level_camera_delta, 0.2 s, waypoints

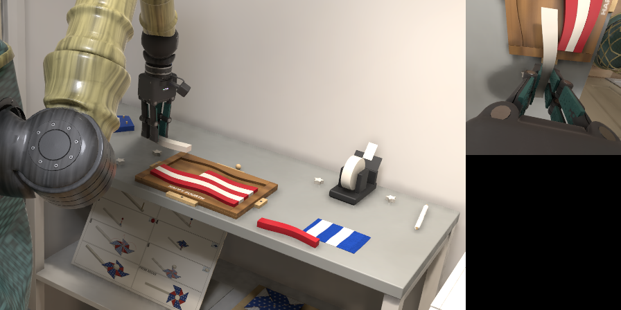R -124 695 1678, 0 100 1, -67 1 -74, 18. Camera 782, 4 40 91, 100 -10 0

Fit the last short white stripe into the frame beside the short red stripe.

R566500473500499499482
